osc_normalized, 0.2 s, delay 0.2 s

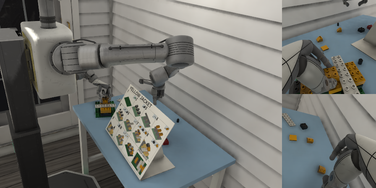R 564 -129 904, 0 0 -100, 70 71 0, 26, tips 15 22 122, 17 80 124, 7 47 80, -11 43 72. L 377 158 811, -15 -48 -86, -95 32 -1, 13, tips 15 -31 134, 19 -72 136, 7 -48 68, -11 -46 60. Base. Camera -170 -1097 1572, 49 74 -46, 85 -52 6

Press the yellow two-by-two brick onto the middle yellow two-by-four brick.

[0.000, 0.000, 0.000, 0.000, 0.000, 0.000, 0.51, 0.000, 0.000, 0.000, 0.000, 0.000, 0.000, 0.000, 0.000, 0.000, 0.000, 0.000, 0.000, 0.006, 0.002, 0.046, 0.000, 0.000, 0.000, 0.70, -0.001, 0.006, 0.002, -0.008, -0.008, 0.002, 0.000, 0.000, 0.000, 0.000, 0.000, 0.000, 0.000, 0.000, 0.000]
